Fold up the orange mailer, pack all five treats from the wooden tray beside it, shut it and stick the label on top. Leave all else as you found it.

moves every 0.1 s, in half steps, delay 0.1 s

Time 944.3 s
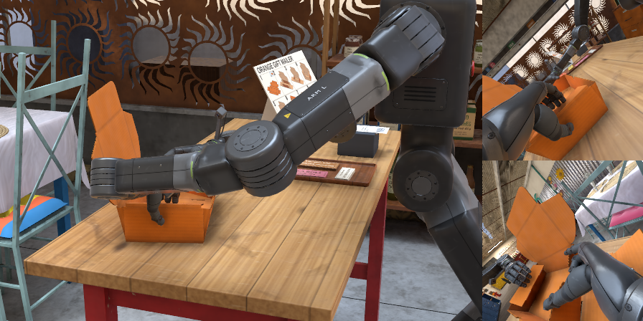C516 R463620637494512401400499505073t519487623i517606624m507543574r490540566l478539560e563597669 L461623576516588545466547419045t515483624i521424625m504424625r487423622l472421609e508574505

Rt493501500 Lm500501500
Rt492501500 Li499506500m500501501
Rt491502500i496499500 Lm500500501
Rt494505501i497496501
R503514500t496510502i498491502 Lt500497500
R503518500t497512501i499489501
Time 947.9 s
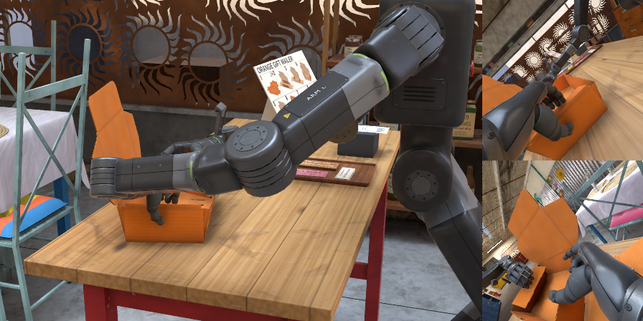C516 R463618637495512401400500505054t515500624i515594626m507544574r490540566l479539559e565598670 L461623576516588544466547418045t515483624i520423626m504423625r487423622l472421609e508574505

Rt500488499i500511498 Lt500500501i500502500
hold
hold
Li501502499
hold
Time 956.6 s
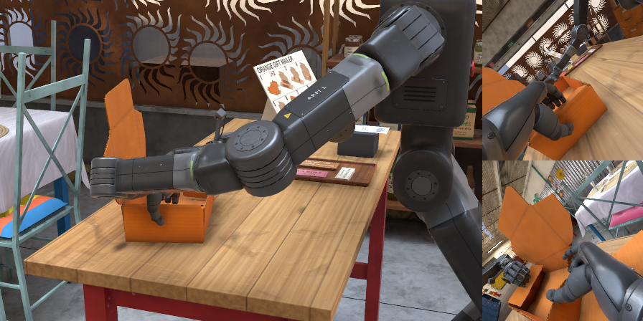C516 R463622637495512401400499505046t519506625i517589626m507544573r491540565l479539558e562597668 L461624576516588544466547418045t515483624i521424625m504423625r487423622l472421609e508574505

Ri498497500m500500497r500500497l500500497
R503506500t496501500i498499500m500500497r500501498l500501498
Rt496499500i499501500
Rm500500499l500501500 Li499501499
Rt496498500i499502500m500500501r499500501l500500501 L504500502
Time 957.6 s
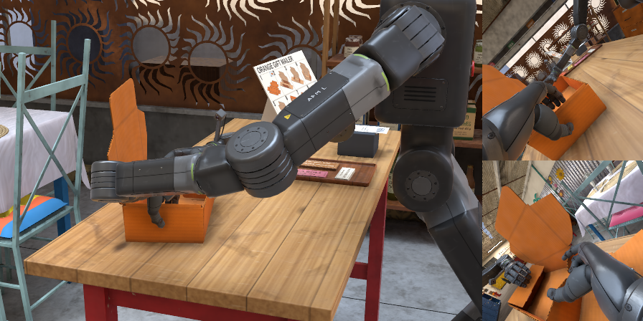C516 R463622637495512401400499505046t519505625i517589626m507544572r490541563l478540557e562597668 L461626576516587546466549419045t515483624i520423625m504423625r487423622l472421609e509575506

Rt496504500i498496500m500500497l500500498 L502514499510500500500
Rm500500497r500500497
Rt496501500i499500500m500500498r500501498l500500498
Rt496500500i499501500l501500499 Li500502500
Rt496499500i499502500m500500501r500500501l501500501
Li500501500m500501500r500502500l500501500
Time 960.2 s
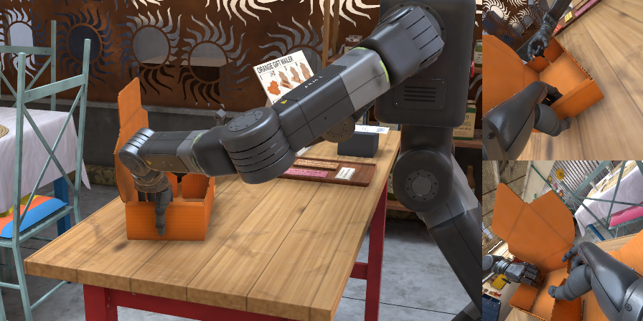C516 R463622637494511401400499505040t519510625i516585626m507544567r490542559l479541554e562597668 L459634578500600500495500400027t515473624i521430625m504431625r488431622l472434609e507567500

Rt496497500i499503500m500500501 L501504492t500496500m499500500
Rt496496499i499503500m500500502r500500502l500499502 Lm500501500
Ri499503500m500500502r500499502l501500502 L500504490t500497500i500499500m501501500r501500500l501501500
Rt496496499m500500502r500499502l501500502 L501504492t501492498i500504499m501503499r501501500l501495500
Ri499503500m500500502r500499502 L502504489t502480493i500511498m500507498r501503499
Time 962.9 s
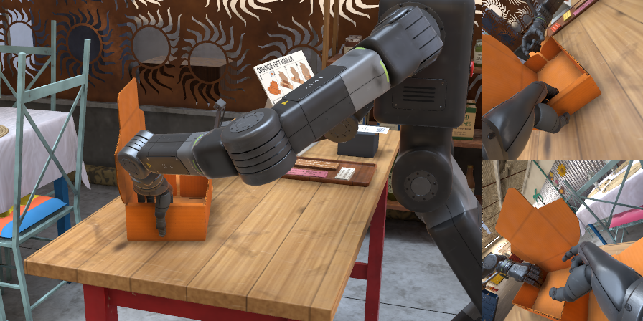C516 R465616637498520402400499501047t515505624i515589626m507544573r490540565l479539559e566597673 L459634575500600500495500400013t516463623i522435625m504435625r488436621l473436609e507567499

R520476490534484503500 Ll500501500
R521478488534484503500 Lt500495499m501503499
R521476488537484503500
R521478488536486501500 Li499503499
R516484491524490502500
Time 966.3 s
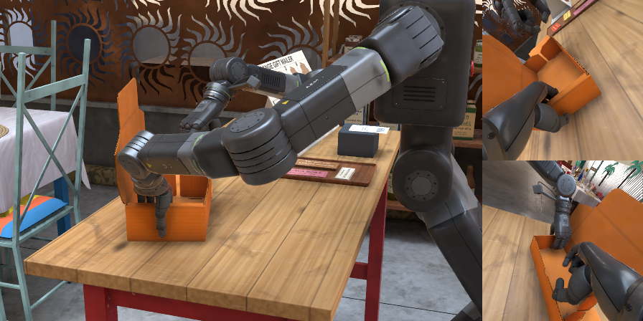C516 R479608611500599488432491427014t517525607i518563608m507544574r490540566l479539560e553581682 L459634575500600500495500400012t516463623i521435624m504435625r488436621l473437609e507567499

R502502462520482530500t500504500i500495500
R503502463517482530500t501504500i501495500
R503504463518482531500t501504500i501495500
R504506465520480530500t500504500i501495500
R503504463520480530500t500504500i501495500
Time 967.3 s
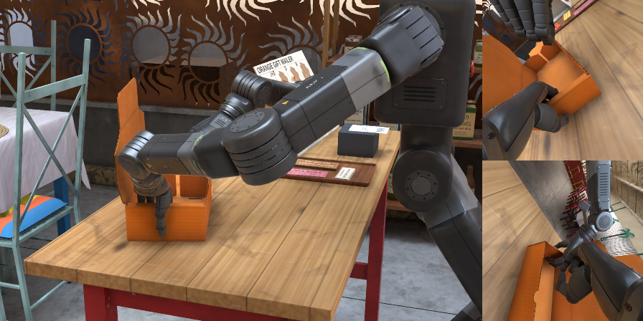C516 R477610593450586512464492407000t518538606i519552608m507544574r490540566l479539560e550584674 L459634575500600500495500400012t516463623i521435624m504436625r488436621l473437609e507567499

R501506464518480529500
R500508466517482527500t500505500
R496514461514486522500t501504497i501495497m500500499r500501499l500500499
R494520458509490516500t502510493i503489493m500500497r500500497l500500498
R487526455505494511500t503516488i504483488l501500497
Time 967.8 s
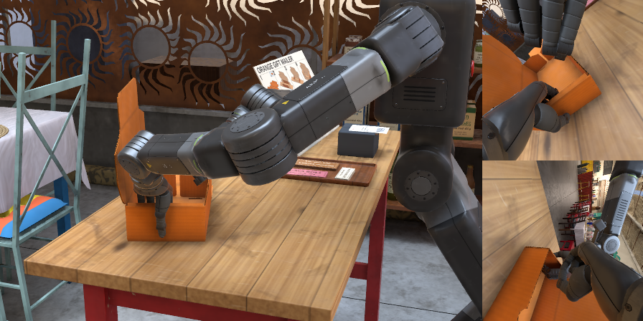C516 R475613584433572514478499402000t518541606i519551608m507544573r490540565l479539559e549585668 L459634575500600500495500400012t516463623i521435624m504436625r488436621l473437609e507567499

R487528455t503517488i504483488m500500497r500500497
R490518470i504484488m500500497r500500497l501501497
Rt503518488m500500497r500500497
Rt503517488m500500497r500500497l500500498
Rm500500497r500500497l500500498
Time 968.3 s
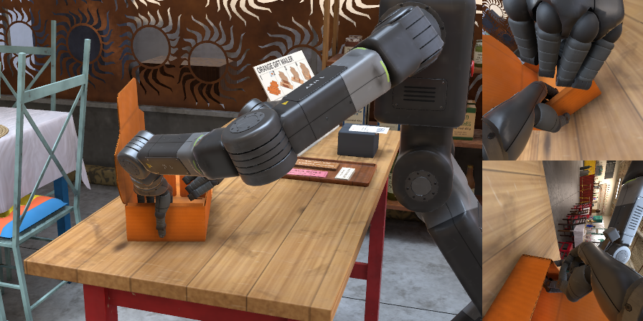C516 R473617577431571514479500402000t518541606i519550608m507544568r491540560l479539555e548587662 L459634575500600500495500400012t516462623i521435624m504436625r488436621l473437609e507567499

Rm500500497l500500498
Rm500500497r500501498l500501498
Rm500500497l500501498
Rm500501498r499501499
Rr499501499l500501499
hold
Rr500501499l500501499
Rr500501499
Rr500501499
Rr500501499
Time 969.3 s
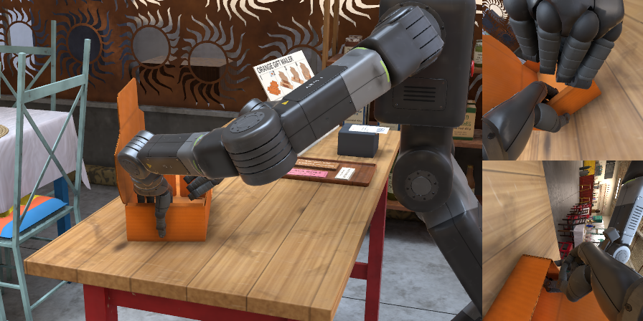C516 R473617578431571514479500402000t518541606i519550608m507545563r490543556l478542551e548587662 L459634575500600500495500400012t516462623i521435624m504436625r488436621l473437609e507567499

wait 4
R503500500
R504506499500498500500
R509514499500496500500
R507516500
R504514502
R501510504
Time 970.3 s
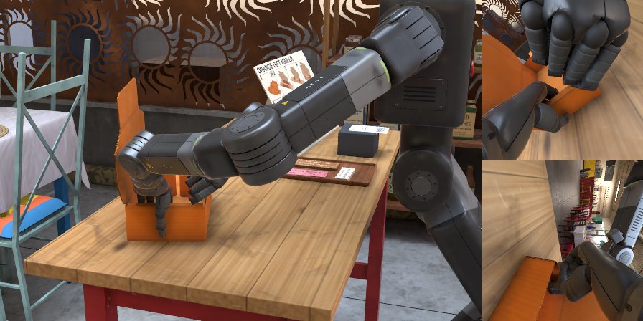C516 R474620577430571513481499402000t518541606i519550607m507545563r490543556l478542551e549588662 L459634575500600500495500400012t516463623i521435624m504436625r488436621l473437609e507567499

R502516506t503518488m500500499
R501528509 Lt500496499i501503500m499503499r499500500
R503536510502500499500 Lt499496499
R501538512 Ll499501500
Lt500495499m501501500r501500500
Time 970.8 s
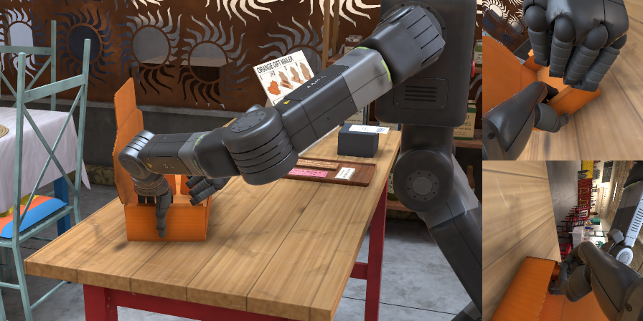C516 R474620577429570511482498402000t518541606i519550607m507545563r490543556l478542551e550588663 L459634575500600500495500400010t514462623i522437625m503438624r487437621l473437609e507567499

R501522509 Li500502499
R502512506e494494502 Lt501494498l500501500
R502522506 Lm500502500
R501532509 Lm500501500
R503536510
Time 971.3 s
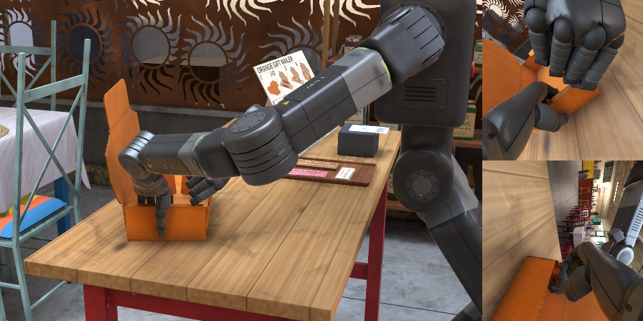C516 R474620577429570512482498402000t518541606i519550607m507545562r490543556l478542551e549588663 L459635574500600500495500400008t515461623i522438624m504439624r488436621l472439609e508567499

hold
R503534510 Li499501500
hold
hold
hold
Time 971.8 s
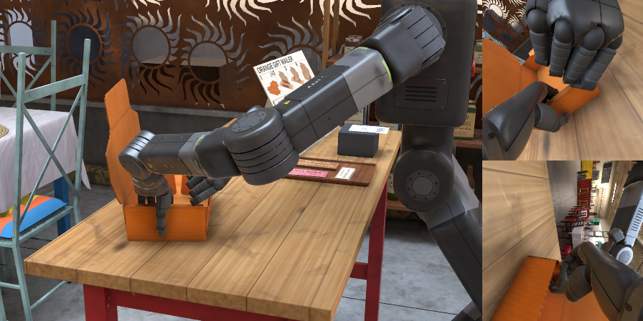C516 R474620578429570511482497402000t518541606i519551607m507545563r490543556l478542551e549588664 L459635574500600500495500400007t514461623i521439624m504439624r488436621l472439609e508567499

R501516504 Lt501498500
R502498499 Lt500501500i501500500
R502478496 Li500499500m500499500r500499500l500499500
R502462496 Lt500501500i500498500m500498500r500498500l500498500
R502464499 Lt500502500i500497500m500497500r500497500l500497500
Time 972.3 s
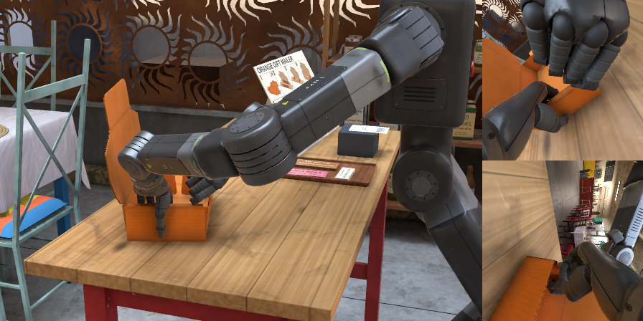C516 R474617577431571513482499402000t518541606i519551607m507545562r490543556l478542551e547586663 L459635575500600500495500400011t515463623i521437624m504437624r488436621l472438609e507567499

Lt500502500i500497500m500497500r500496500l500496500
Lt500509500i500493500m500494500r500496500l500492500
Lt500509501i500492501m500494501
Li500492501m500495501r500499501
Lt500504501i500497501m500497501
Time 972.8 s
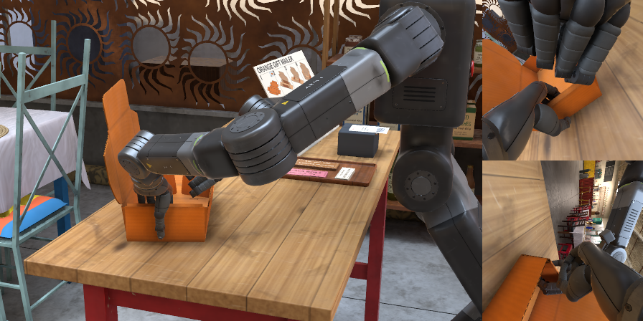C516 R474615577430571513481500402000t518541606i519551607m507545562r490543556l478542551e547585663 L459635575500600500495500400029t514473624i521427625m504429625r488431621l473429609e507567499

Li500502500
Lt501494500i500505500l500505500
R503502500 Li500505500m500501500
R503506500 Li500499500l500505500
R501510502 Lt500499500i500501500l500500499
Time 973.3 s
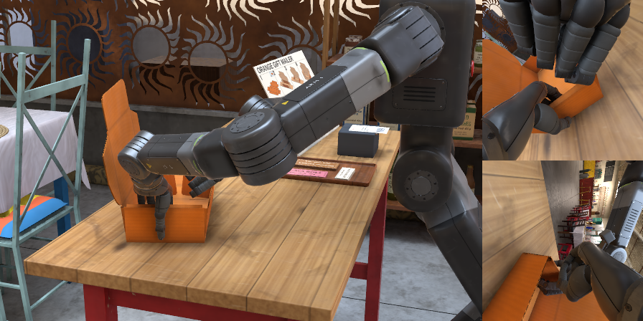C516 R474616577430571513481500402000t518541606i519551607m507545562r490543556l478542551e547586663 L459635575500600500495500400026t515470625i521430625m504429626r488431622l473434609e507567499

R502510503 Lt501487496i500507499m500504499r500502499l500499500
R502508503 Lt502475490i499515496m500507497r500504499
R502506503 Lt504468486i499518495m500509497r500504499
Lt503478490i499516495
Li500517495m500506499r500503500l500502500
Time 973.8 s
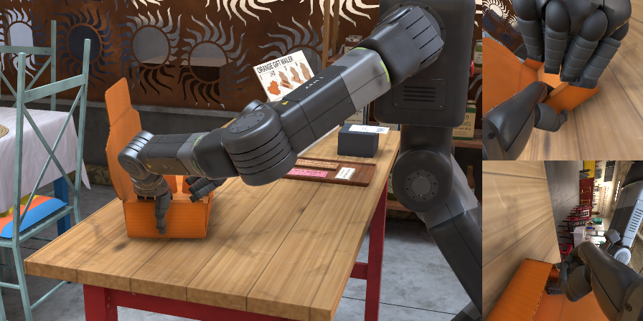C516 R474618577430571513481500402000t518541606i519551607m507545562r490543556l478542551e548587663 L459635575500600500495500400004t515454620i521436624m504435624r488434621l473433609e507567499

Li500517494m500506498
Lt503483492i499518494m500507498r500503499l500503500
Lt502482492m500507498r500503499
Ll500502500
Lt503480491l500502500
R502504506
R503510510 Li500518493m500507497
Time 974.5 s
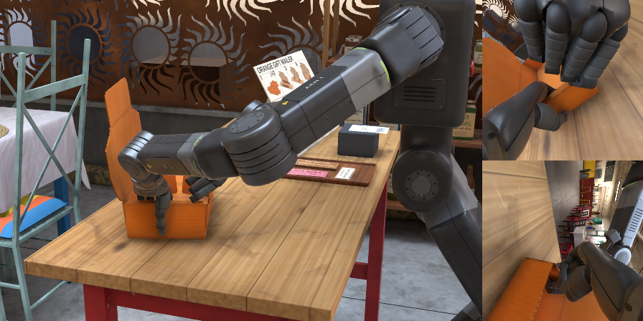C516 R474618577430571513482500402000t518541606i519551607m507545562r490543556l478542551e548587663 L459635575500600500495500400004t515456621i520437625m504437624r488437621l473437609e507567499

R502516513
R503518508
R503522508 L501498502
R504528509 L501500502m501508497l500501500
R504534509 L501502502
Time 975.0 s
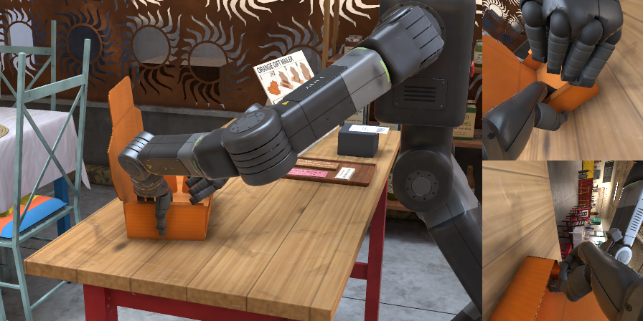C516 R474620578429570512482498402000t518541606i519551607m507545562r490543556l478542551e549587664 L459635575500600500495500400004t515456622i522438625m504437624r488437621l473437610e507568499

R505536511 L501502502
R505538511
hold
hold
R506524505t502516490i503485490 Lt502483492i499514495
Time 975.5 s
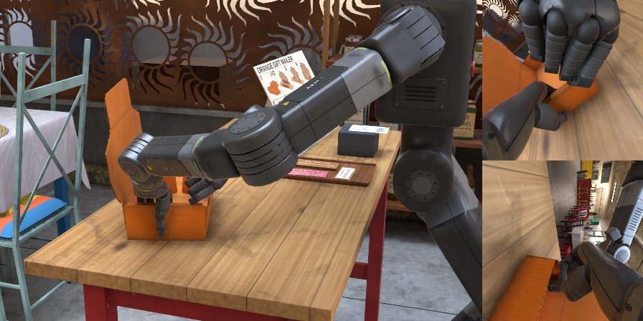C516 R473620578429569511482497402000t518541606i519551607m507545562r490543556l478542551e549588664 L459636575500600500495500400004t515456622i522438625m504437624r488437621l473438610e507568499

R507514503505504496500t502512492i503488492 L503496500t501489496i499511497m500506497r500501500
R506506501505504496500t501510494i502490494 Lt500494498i499509498m500505498
R504502499t501508495i502491495 Lt500496499i499507498m500504498
Rt501507496i502492496 Lt500496499i499506498
R506502501t501506496i501493496 Lt500497499i500507497m500503498r500499500
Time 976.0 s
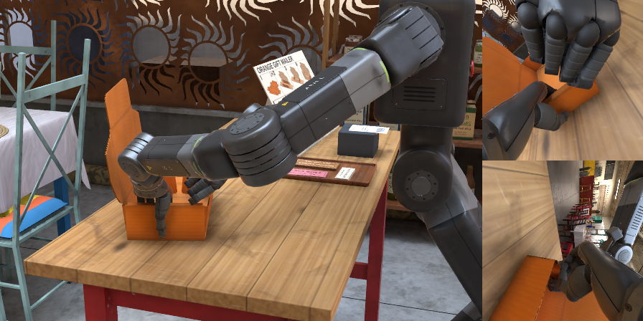C516 R473620578431571514480500402000t518541606i519551607m507545562r490543556l478542551e549587663 L459636575500600500495500400005t515458623i521438625m504438624r488437621l473438610e507568499

R506502501i501494497 Li500507498m500502499l500501500
Rt501506497 Lt501497499i500506498
Rt501505497i499495497 L501498502
Li500505499m500501500
Rt501505497i501495497 Lt500498500
R501506502t502510495i502492495m499500502r500500501l500500501
R502514503t503516491i503487491
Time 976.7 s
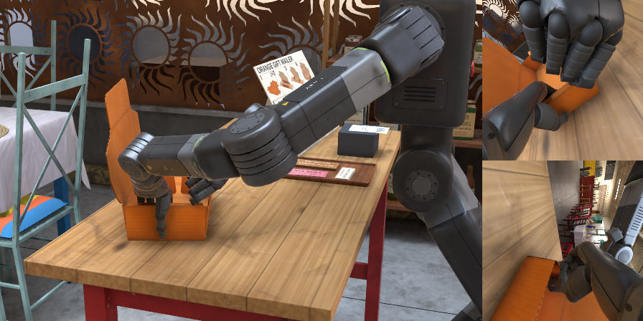C516 R474620578430570514480500402000t517540606i519550607m507545563r490543556l478542551e549588663 L459635575500600500495500400006t515459623i521438625m504438624r488436621l473439610e507568499

R502520503t503518488i504484488m500500501 Lt500496499l500501500
R502528506m500500499
R502532506r500501499
R501534509i504484489l500500499
R503536510
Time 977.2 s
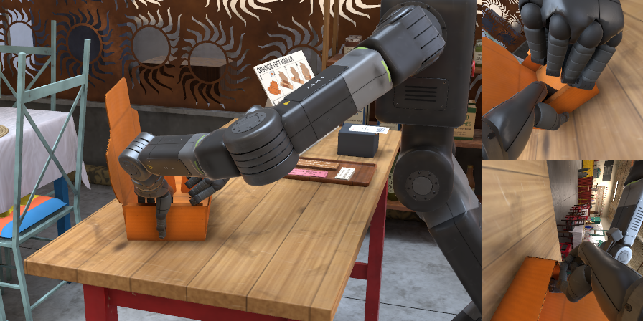C516 R474620578429570512481498402000t517541606i519550607m506545563r490543556l478542551e550588663 L459635575500600500495500400006t515459624i521438625m504438624r488436621l473440610e508568499

hold
Lm500502500
hold
hold
R502518506
R501500502
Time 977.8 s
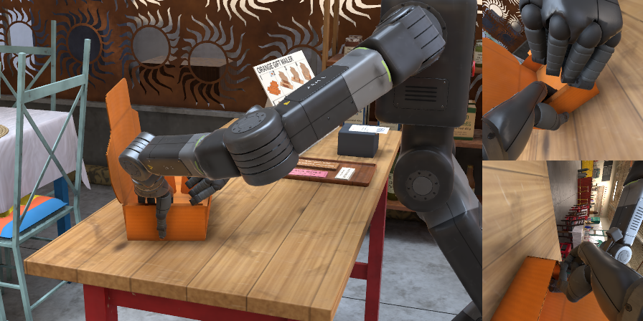C516 R474620578429570512481498402000t517541606i519550607m506545563r490543556l478542551e549588663 L459635575500600500495500400006t514460624i521438625m504438624r488436621l473440610e507568499

R502480499503502498500
R502462499
R502464499
R503482500
hold
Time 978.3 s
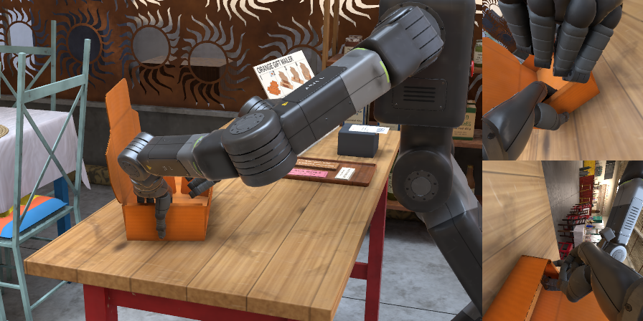C516 R474615578431571514480500402000t517541606i519550607m506545563r490543556l478542551e547586663 L459635575500600500495500400006t515460624i521439625m504438624r488436621l473440610e507568499

R503496500
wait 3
Lt500499500i500501500m500501500
Lt500501500i500499500m500499500l500499500
Lt500501500i500498500m500498500r500498500l500498500
Lt500502500i500498500m500497500r500497500l500497500
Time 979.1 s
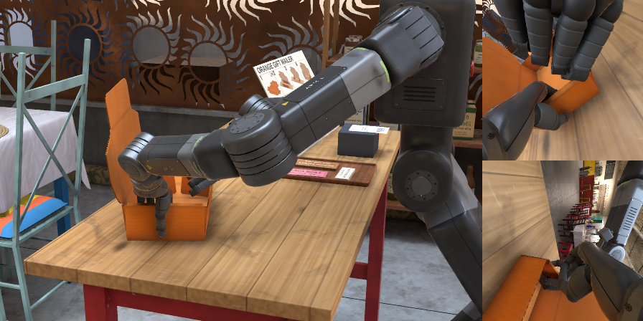C516 R474615578431571514480500402000t517541606i519550607m506545563r490543556l478542551e547586663 L459635575500600500495500400009t515461624i521437625m504437625r488436621l473439610e507568499

Lt500503500i500498500m500497500r500497500l500497500
Lt500504500i500496500m500496500r500496500l500496500
Lr500499500
Li500497500r500501500
Lr500503500
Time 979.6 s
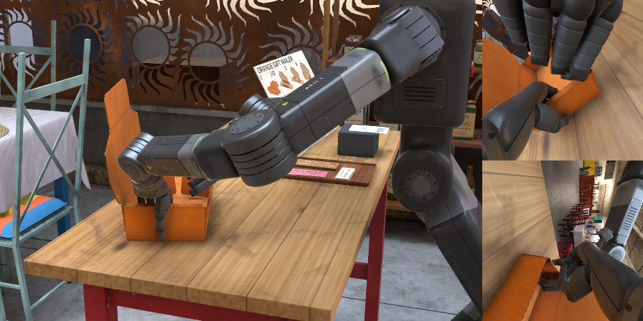C516 R474615578431571514480500402000t517541606i519550607m506545563r490543556l478542551e547586663 L459636575500600500495500400018t514465624i521432625m504432625r488433621l473434610e507568499

Li500500499r500503500
Li500501500
Li500501500r500502500
Lr500502500
Li500501500m500501500
Lm500502500
R503494510495504494500t503515494i503487494m500500501r500499501l501500501 Lm500504500r500502499
R506488528490512483500t502496512i498507513m500498503r499500503l501500503
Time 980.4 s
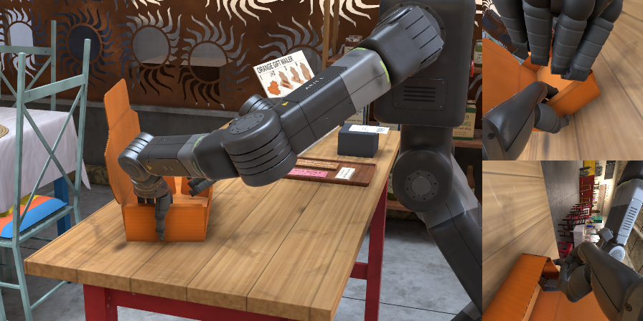C516 R474615578432572514479499402000t517541607i519550608m506545563r490543556l478542551e548586663 L459636575500600500495500400018t514466624i521432625m504434625r488435621l473434610e507568499

R505484544484518472500t498467519i494539519m500500506r500496506l501498506 Li500501500
R506482550482520469500t497455514i496550513m500499507r500498505l501498507 Li500502500m500502500
R506482550481520467500t498463506r500499503 Li500503500
R506482550483520466500t499480499i501517498m500500506r500500502l500499503 Lt501499499m500502499r500500501
R505484551483520466500t500491499r500500502 Lm500502499r500499500
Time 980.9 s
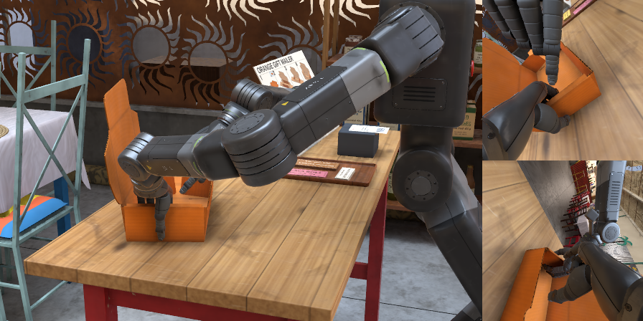C516 R476612590455589512462493408060t515497625i515600625m506543572r490541563l479539559e548584670 L459636575500600500495500400016t515466624i521435625m504436625r488436621l473434610e507568499

R505484548482520469500r500500502 Lm500502499
R506484550482520469500r500500502
R506484550484520467500r500500502
R505484551484522467500 Lt500498500
R505484551482522469500
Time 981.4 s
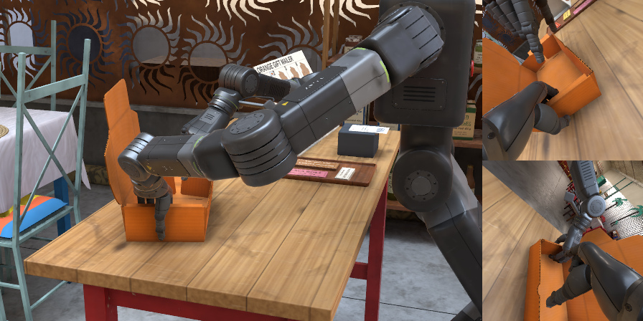C516 R478609601482598503445492417066t515492624i515602625m506544574r490540566l478539559e550582676 L459636575500600500495500400016t515466624i521435625m504436625r488435621l473434610e508568499

R505486551482520469500
R506488552481520467500
R504488549479520468500
R502490548479520471500 Lt500497499i500501499
R499496543478520474500
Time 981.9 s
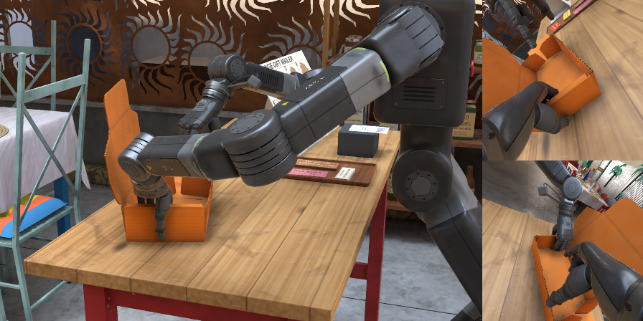C516 R479606613508599486430496429066t515492624i515602625m506544574r490540566l478539559e552581681 L459636575500600500495500400015t515466624i521435625m504436625r488435621l473434610e508568499

R495498541476522478500 Lt500497500
R493502537473524480500
R491504536470524482500 Li500501500
R490508534469524485500
R487508534469524485500
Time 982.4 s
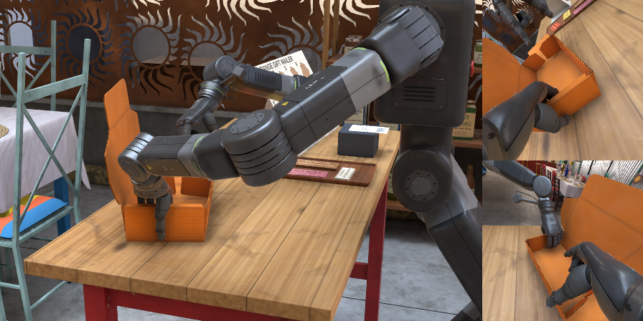C516 R477607621519590461416494445066t515492624i515602625m506544574r490540566l478539559e557584683 L459636575500600500495500400015t515466624i521435625m504436625r488435621l473434610e508568499

R487510534469524485500 Lt500498499i500501500
R488510531469524485500 Lm501502499
R490510530469524485500
R490508530469524485500 Li500501500
R491508531469524485500
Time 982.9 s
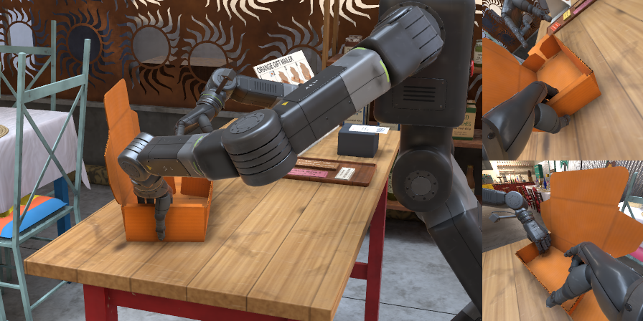C516 R474609627519574435406494465066t515492624i515602625m506544574r490540566l478539559e562588683 L459636575500600500495500400015t515466624i521436625m505437624r488435621l473434610e508568499

R491510531469524485500 Lt500497499
R490512530468524486500 Lm499501500
R487512529466524487500
R486516525466520490500
R483518525463518493500
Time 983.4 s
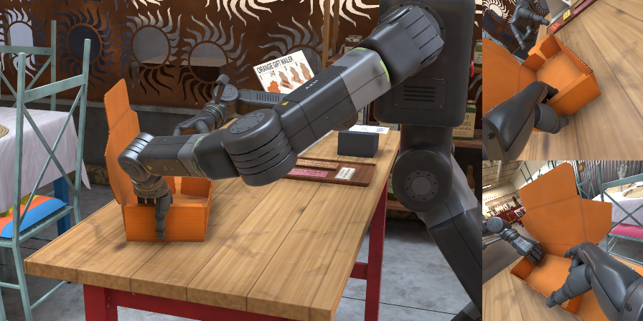C516 R470611634512550414401498486066t515492624i515602625m506544574r490540566l478539559e566593681 L459636575500600500495500400014t515465624i521436625m504437624r488435621l473434610e508568499

R482520523462516495500
R481520521460516497500 Li499500500
R480522520462516498500
R481522519462516498500
R485516513469512498500
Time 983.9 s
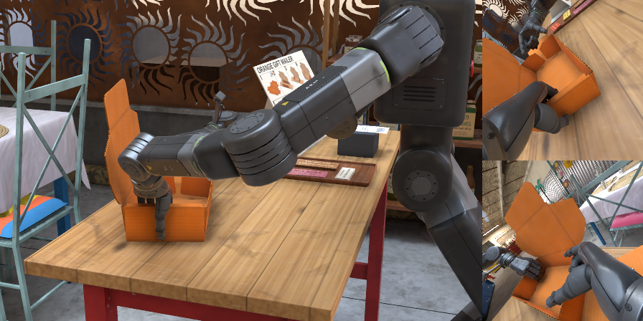C516 R465616639500519402400499500066t515492624i515602625m506544574r490540566l478539559e564596672 L459636575500600500495500400014t515465624i520436625m504437624r488435621l473434610e508568499

R493508507 Lt501498499i501500500
hold
R504498502500502500500
hold
R503498500
